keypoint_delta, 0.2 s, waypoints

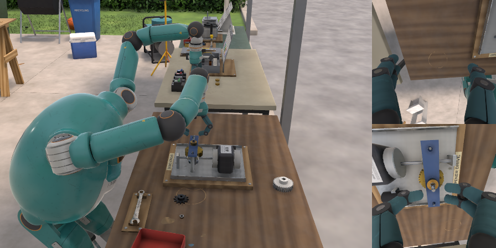R 29 686 1320, -8 100 0, -99 -8 7, 35, tips 0 -27 130, 12 25 131, -12 25 131. L 42 591 1666, 0 100 0, -21 0 -98, 126, tips 0 75 145, 12 -74 147, -12 -74 147. Base. Camera 829, 0 44 90, 100 0 0

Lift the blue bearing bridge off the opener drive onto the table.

R500505500496500500505500500t500500500i500499500m500499500 L500500500 B500500500
